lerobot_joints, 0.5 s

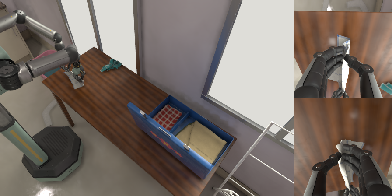R joints 83 7 -121 76 -57 4 -16, 515 -36 66, -5 1 -100, -100 4 5, 0, tips 0 -13 146, 23 8 147, 0 3 142, -23 8 147. L joints 83 25 -119 86 -58 -1 -28, 508 149 65, -5 -2 -100, 100 1 -5, 0, tips 0 11 145, 23 -8 146, 0 -6 145, -23 -8 147. Torso joints 852. Base. Camera 11 -1296 1452, 43 41 -80, 69 -72 0
{"right_j1.pos": 83.3, "right_j2.pos": 6.8, "right_j3.pos": -121.4, "right_j4.pos": 75.8, "right_j5.pos": -57.4, "right_j6.pos": 4.0, "right_j7.pos": -16.4, "right_grip.pos": 0, "right_thumb_x.pos": 0.0, "right_thumb_y.pos": -12.6, "right_thumb_z.pos": 146.1, "right_index_x.pos": 23.0, "right_index_y.pos": 7.9, "right_index_z.pos": 146.7, "right_middle_x.pos": 0.0, "right_middle_y.pos": 3.4, "right_middle_z.pos": 142.3, "right_ring_x.pos": -23.0, "right_ring_y.pos": 7.7, "right_ring_z.pos": 146.8, "left_j1.pos": 82.5, "left_j2.pos": 24.7, "left_j3.pos": -118.9, "left_j4.pos": 85.9, "left_j5.pos": -57.8, "left_j6.pos": -1.4, "left_j7.pos": -27.9, "left_grip.pos": 0, "left_thumb_x.pos": 0.0, "left_thumb_y.pos": 11.1, "left_thumb_z.pos": 145.0, "left_index_x.pos": 23.0, "left_index_y.pos": -7.9, "left_index_z.pos": 146.3, "left_middle_x.pos": 0.0, "left_middle_y.pos": -6.1, "left_middle_z.pos": 145.0, "left_ring_x.pos": -23.0, "left_ring_y.pos": -7.9, "left_ring_z.pos": 146.7, "t1.pos": 852.5, "forward.pos": 0.0, "left.pos": 0.0, "turn_left.pos": 0.0}

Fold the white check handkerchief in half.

{"right_j1.pos": 79.6, "right_j2.pos": 1.0, "right_j3.pos": -124.0, "right_j4.pos": 59.4, "right_j5.pos": -56.4, "right_j6.pos": 11.7, "right_j7.pos": -23.9, "right_grip.pos": 0, "right_thumb_x.pos": 0.0, "right_thumb_y.pos": -9.2, "right_thumb_z.pos": 144.5, "right_index_x.pos": 23.0, "right_index_y.pos": 8.3, "right_index_z.pos": 147.1, "right_middle_x.pos": 0.0, "right_middle_y.pos": -0.6, "right_middle_z.pos": 141.2, "right_ring_x.pos": -23.0, "right_ring_y.pos": 7.2, "right_ring_z.pos": 146.3, "left_j1.pos": 79.6, "left_j2.pos": 18.6, "left_j3.pos": -120.0, "left_j4.pos": 70.8, "left_j5.pos": -57.5, "left_j6.pos": 6.3, "left_j7.pos": -34.6, "left_grip.pos": 0, "left_thumb_x.pos": 0.0, "left_thumb_y.pos": 9.6, "left_thumb_z.pos": 144.5, "left_index_x.pos": 23.0, "left_index_y.pos": -7.9, "left_index_z.pos": 146.0, "left_middle_x.pos": 0.0, "left_middle_y.pos": -1.6, "left_middle_z.pos": 143.0, "left_ring_x.pos": -23.0, "left_ring_y.pos": -8.2, "left_ring_z.pos": 146.8, "t1.pos": 852.5, "forward.pos": 0.0, "left.pos": 0.0, "turn_left.pos": 0.0}
